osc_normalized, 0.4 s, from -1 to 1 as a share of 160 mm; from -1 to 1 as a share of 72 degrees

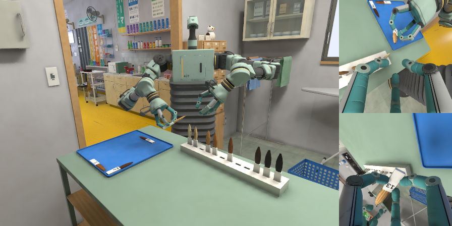R 556 -138 132, 40 51 -76, -91 16 -37, 24, tips 0 -24 133, 15 10 131, -15 10 131. L 540 15 205, -9 -69 -72, -54 -57 62, 35, tips 0 25 147, 22 -13 147, -22 -13 146. Base. Camera 1498 -82 487, -95 -6 -29, -5 100 -3

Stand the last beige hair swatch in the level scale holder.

[-0.002, 0.229, 0.035, 0.013, -0.078, 0.052, 0.87, 0.000, 0.000, 0.000, -0.028, 0.010, -0.006, 0.027, 0.012, -0.003, -0.016, -0.029, -0.013, -0.021, 0.037, 0.033, 0.52, 0.000, 0.000, 0.000, 0.000, 0.000, 0.000, 0.000, 0.000, 0.000, 0.000, 0.000, 0.000]
